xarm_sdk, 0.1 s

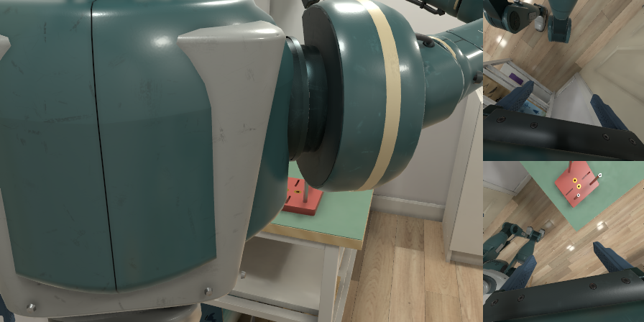R 400 -334 1125, -1 -1 -100, 56 -83 0, 110. L 283 170 774, 0 0 -100, 0 100 0, 110. Base. Camera -369 -39 1310, 91 -15 -39, -16 -99 1
right.set_servo_cartesian([399.7, -333.5, 1125.0, 179.8, 0.5, 34.1])
right.set_gripper_position(850)
left.set_servo_cartesian([282.7, 169.6, 774.3, -180.0, 0.0, -180.0])
left.set_gripper_position(850)
base.move(0.0, 0.0, 0.0)

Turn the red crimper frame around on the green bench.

right.set_servo_cartesian([399.9, -333.6, 1124.9, 179.8, 0.5, 34.1])
left.set_servo_cartesian([282.8, 169.6, 774.3, -180.0, 0.0, -180.0])
base.move(-6.7, -30.5, 2.5)
